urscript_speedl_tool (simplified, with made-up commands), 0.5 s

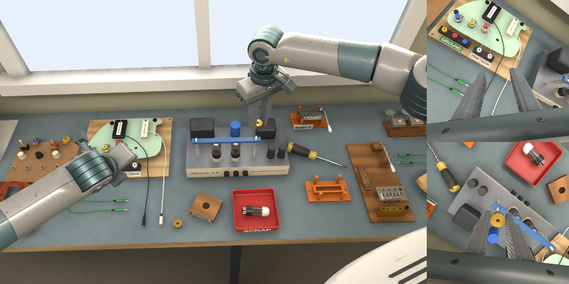R 108 731 635, 0 100 0, -86 0 -50, 26. L -259 764 521, 0 79 61, 76 -40 52, 44. Base. Camera 957, -2 79 61, 100 3 0

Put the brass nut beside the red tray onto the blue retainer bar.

right: speedl(in_tool([0.000, 0.001, 0.066, 0.00, 0.00, 0.00]), a=5)
right: rq_move(252)
left: speedl(in_tool([0.000, 0.000, 0.000, 0.00, 0.00, 0.00]), a=5)
left: rq_move(167)
set_base([0.000, 0.000, 0.000])
